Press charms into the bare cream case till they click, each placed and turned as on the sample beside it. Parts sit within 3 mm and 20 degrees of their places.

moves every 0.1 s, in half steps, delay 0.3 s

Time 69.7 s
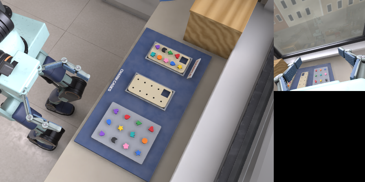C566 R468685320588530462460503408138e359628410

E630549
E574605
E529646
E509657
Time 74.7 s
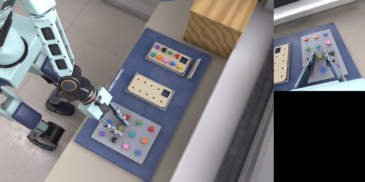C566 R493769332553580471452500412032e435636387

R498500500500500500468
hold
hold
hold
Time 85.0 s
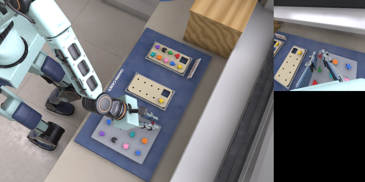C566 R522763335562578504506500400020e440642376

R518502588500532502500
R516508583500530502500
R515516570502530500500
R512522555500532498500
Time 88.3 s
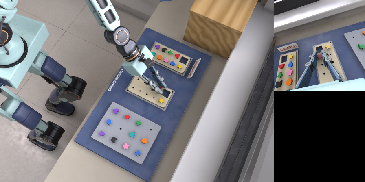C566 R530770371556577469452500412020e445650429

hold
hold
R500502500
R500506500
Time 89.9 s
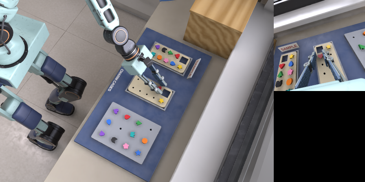C566 R530770372557576469452500412028e445651432

R448470474502522501500
R434478467502530501500
R428486466502534501500
R429492464503536503500
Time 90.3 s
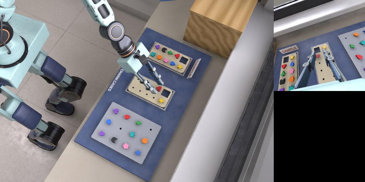C566 R524762369554577466446501416032e440645429

R427496462501536504500
R427496462500534502500e481488497
R427500462502534501500e484486485
R428500458502536501500e488488486
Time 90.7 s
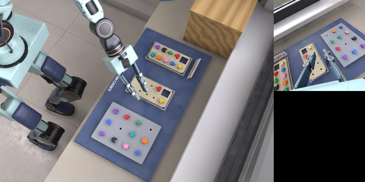C566 R508759361543578455426501432032e432640430

R430506460503536503500
R433508461503534503500
R443512463501534504500e509498477
R457514469501534504500e517502477
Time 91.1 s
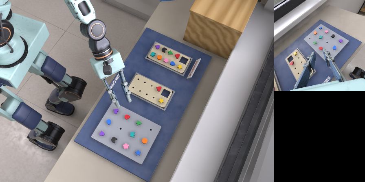C566 R492759353529580447411501454032e429637429

R479512481502524501500e518504481
R491508490502512501500e513502486
R497504495500506500500e508500492
Re503500497
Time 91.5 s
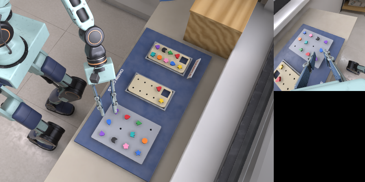C566 R482762345514581443403500477032e430637424

hold
hold
R501512489
R504524476
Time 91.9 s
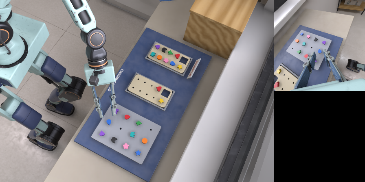C566 R481762344512581442402500481032e432637423

R506528474
R503522479
R502516485
R502510491e511506493
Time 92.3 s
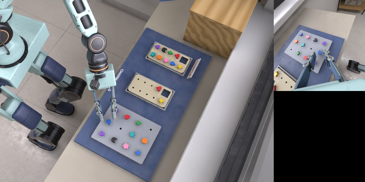C566 R481766341512581442402500481032e436639422

R501506498e504502493
R500502498
hold
hold
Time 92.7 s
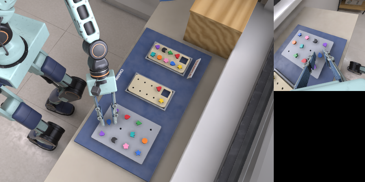C566 R482769338512581443402500480032e441643421

R500500500500500500468
hold
hold
hold
hold
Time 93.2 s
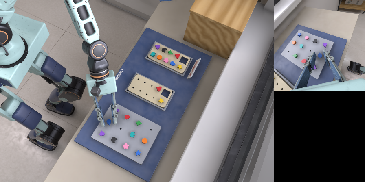C566 R482769338512581443402500481029e441643421

hold
hold
hold
R500488500
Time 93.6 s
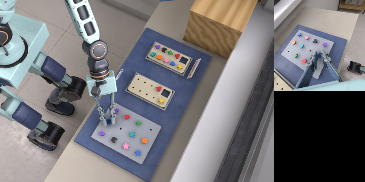C566 R482769338512581443402500481016e441643421

R502476501
R515468511500494500500
R532466521500486500500
R546472528500478502500
R557480531500470500500
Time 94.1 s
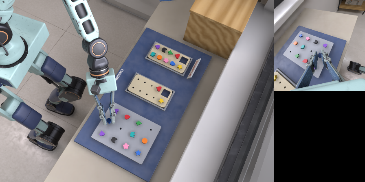C566 R482766339512581443402501480016e439640420

R562488534500466500500
R563492538500464500500
R560494535500466498500
R560496535500466498500
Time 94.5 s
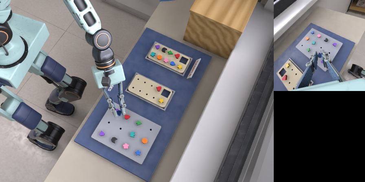C566 R493760345522581446408500462016e433636417

R561498537500466500500
R562502536500466500500
R562506534502464500500
R560508535502464500500
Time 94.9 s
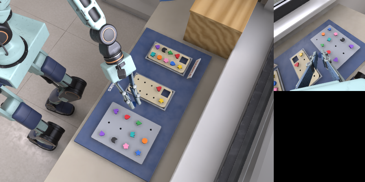C566 R506759353535581453420500439016e433636417

R550514529500466498500
R540522521500468498500
R524520513500476498500
R507514502500486500500
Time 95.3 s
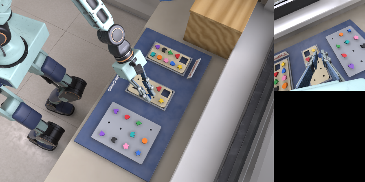C566 R520761361546581465439500421016e436637413

hold
hold
R500500500
hold
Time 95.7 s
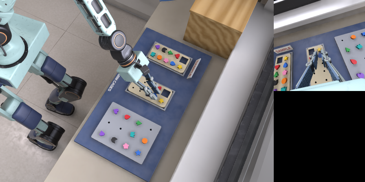C566 R524765363551581472452500412016e441641417

hold
R498504500
R498508500
R498510500
R498512500
R500510500
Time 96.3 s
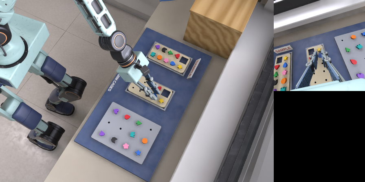C566 R524765363551581472452500412016e442642417

R500508500
R500506500
R500506500
hold
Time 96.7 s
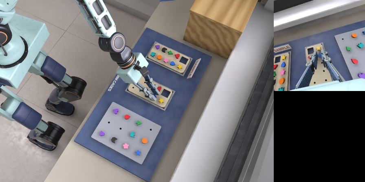C566 R523768363551581472452500412016e443644420

hold
hold
R500508500
R502516500
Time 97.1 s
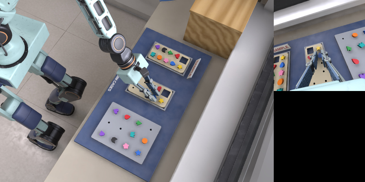C566 R523769363551581472452500412016e444645421

R502522500500498500500
R504528499
hold
R504522499
R502512500
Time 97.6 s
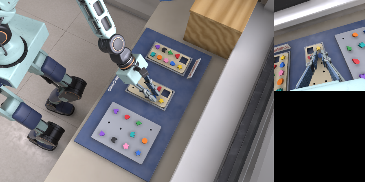C566 R523769363552580472452501412016e445647423

R500500500
R500494500
R500492500
R500494500
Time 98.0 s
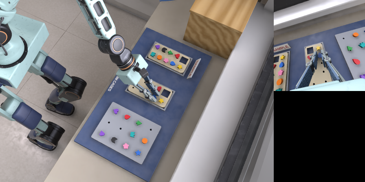C566 R523770363552581472452501412016e446647423

R500496500
hold
hold
hold
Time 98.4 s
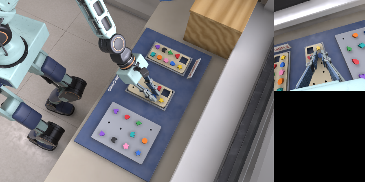C566 R523769363552581472453500412016e444645421

R500506500
R500510500
hold
R498502500500500500512
hold
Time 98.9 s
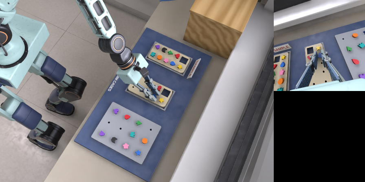C566 R523769363552581472453500412016e444645421

R500502500
hold
hold
hold
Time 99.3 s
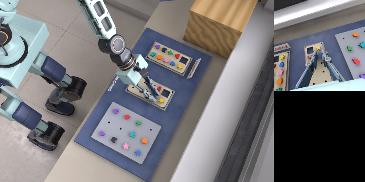C566 R523769363552581472453500412022e445646422

R500492500
R498478499500500500504
R488464486500498500500
R477460473500492500500
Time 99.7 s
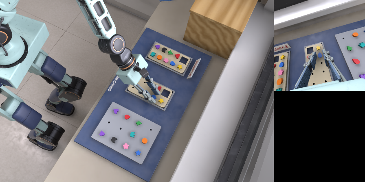C566 R523769363552581472452500412028e445646422

R463468460500486500500
R455478453500484500500e475474457
R452486448500482498500e484482459
R453492444500480498500e492490461
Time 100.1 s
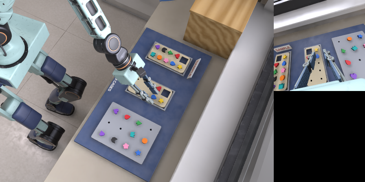C566 R520762359553581474456500410032e439640415

R453498444500480500500e501498461
R456504445500480500500
R462512448498480500500
R475516457498482500500
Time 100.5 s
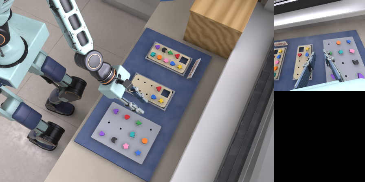C566 R510759348557580482470500405032e435636407

R489514472500488500500
R497510488500494500500
R501506498
hold
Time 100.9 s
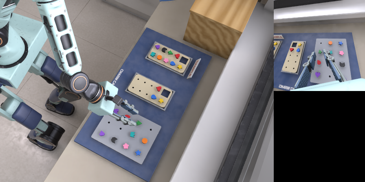C566 R502762337559580490483500401032e439638398

R500500500500500500500
hold
R502502500
R511512501
R519524503
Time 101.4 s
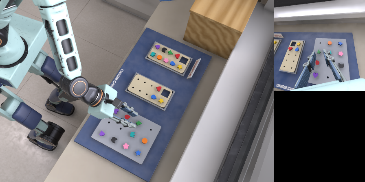C566 R502763337559580491485500401032e441639397

R521528501
R516526500
R512518499
R508510500
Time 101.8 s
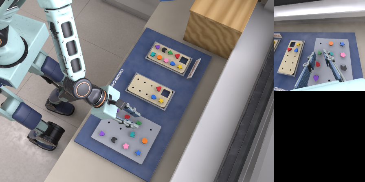C566 R505766337559580491485500401032e444642397

R504504501
R502502501
hold
hold
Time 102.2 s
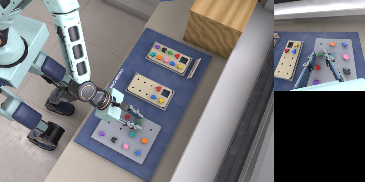C566 R507770337559580491485500401032e449645396

R500500500500500500468
hold
hold
hold
hold
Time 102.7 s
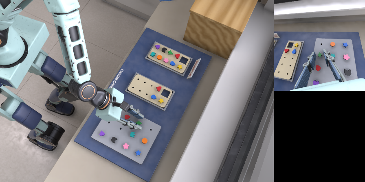C566 R508770337559580491485500401032e449645397

hold
hold
hold
R500488500
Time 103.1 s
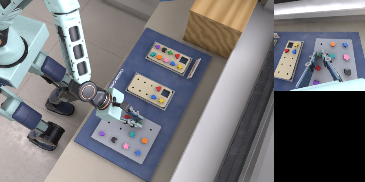C566 R508770337559580491485500401019e449645397

R500476502
R504466517500504500500
R512464538500508500500
R520468563500514500500e456470548
R526476582500516500500e460476555
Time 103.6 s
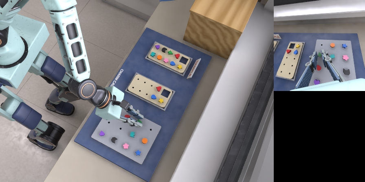C566 R508766338559580491485500401019e447643397

R531486591500518500500e464482556
R531494591502520500500e474492554
R531502591502520500500e485502557
R530508587500518500500
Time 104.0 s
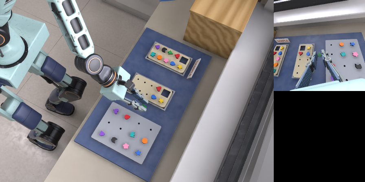C566 R513760353558580485474500403019e437637406

R524518570500518500500
R516524550500518500500
R508522525500512500500
R504516507502506500500
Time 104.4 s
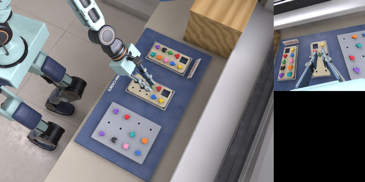C566 R519761372555580476460500408019e434637419

R500508500
R500502500500500500500
hold
hold
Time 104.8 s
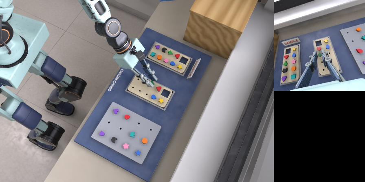C566 R521765376553580472453501412019e436642428

R500504500
R500510500
R502512500500502500500
R500510500
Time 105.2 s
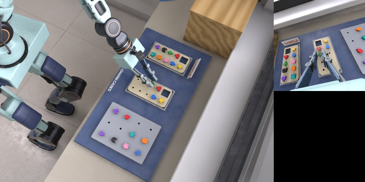C566 R521765376553580472453500412019e436642428

R500508500
R500508500
R500508500
R500506502
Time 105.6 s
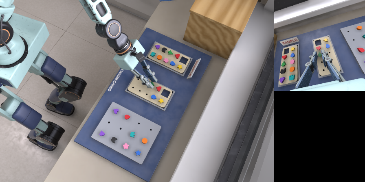C566 R521767376553580471452500412019e438644430

hold
hold
R502508500
R502516500
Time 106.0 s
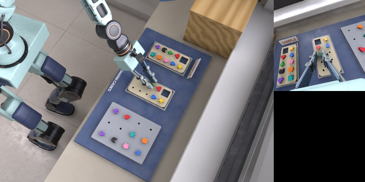C566 R521769376553580471452500412019e439645431

R502522500
R503526497
R504526499
R504524499
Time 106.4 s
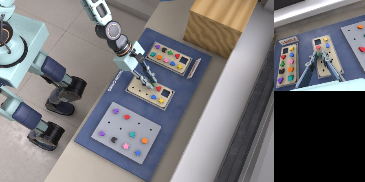C566 R521769376553580471452500412019e440646432

R502514500501498504500
R500502500501498506500
R500496500503500505500
R500492500503500503500
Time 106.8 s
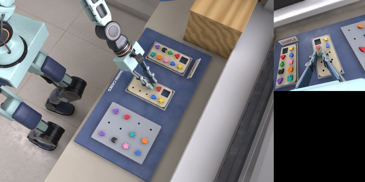C566 R521770376553580471452500412019e440647433

hold
hold
hold
R498502500
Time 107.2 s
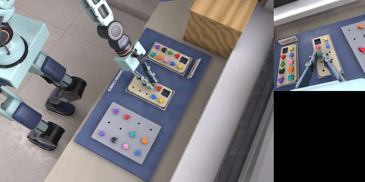C566 R521769376551582473452500412019e439643426

R498506500
hold
R498504500500500500510
R498502500500500500509
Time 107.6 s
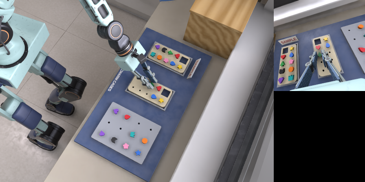C566 R521769376551582473452501412019e439643426

hold
hold
hold
hold
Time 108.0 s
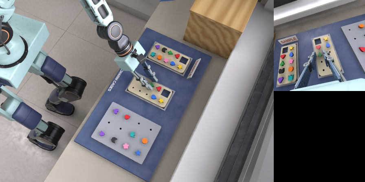C566 R521769376551581473453501412028e440644427

R500490500
R500476498500500500504
R492468483500504500500
R480466462500506500500
R469470440500510500500
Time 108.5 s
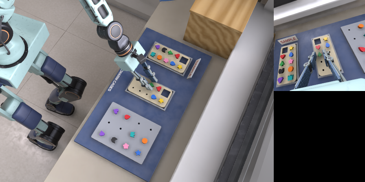C566 R521769376551582473452500412028e439643426

R461478425500516500500
R459488419500518500500
R458492416498518500500
R457496416498518500500
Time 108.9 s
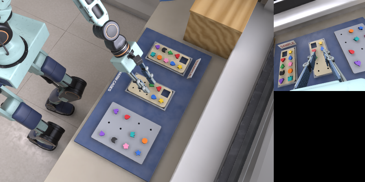C566 R517761368550581470449500414032e434637419

R458496415500516498500
R458500414500516498500
R460502415498518500500
R462506415498518500500
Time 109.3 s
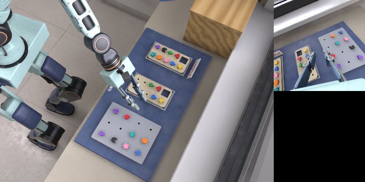C566 R508759350546581464437500422032e433635413

R465508418498518499500
R473510431498518499500
R482512451498516500500
R492510469498512500500
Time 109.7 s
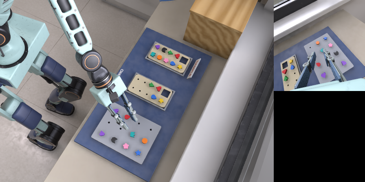C566 R499760332541581458428500430032e436636406

R499508486
R501504496500504500500
R500502500500502500500
R500500500
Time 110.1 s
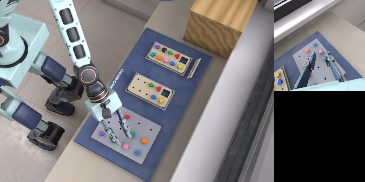C566 R495762320536580453421500439032e441639404

hold
R501502498
R506512490
R512524483
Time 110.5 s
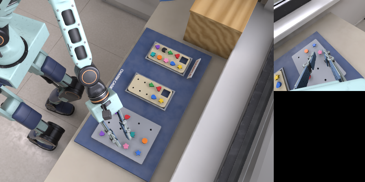C566 R495763319536580452420500440032e442640404

R514526482
R511522485
R508514490
R505510495
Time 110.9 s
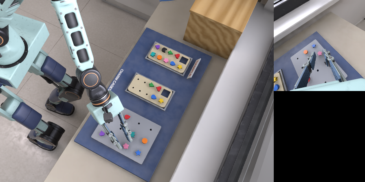C566 R496766317536580452420500440032e446643403

R501506498
R501502498
hold
hold
